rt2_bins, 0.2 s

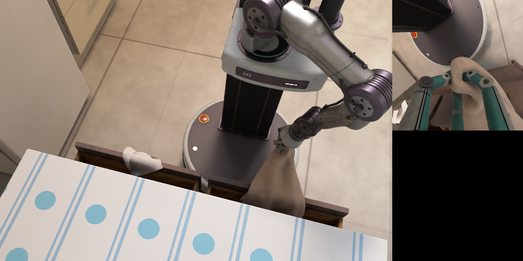R 142 133 573, -13 -21 -97, 83 51 -22, 5, tips 0 -11 122, 8 5 120, -6 4 120. Camera 729 3 1639, -46 -13 -88, -26 97 -1

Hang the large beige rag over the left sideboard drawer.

0 135 128 105 132 128 128 217 128 128 128 128 128 128 128 128 128
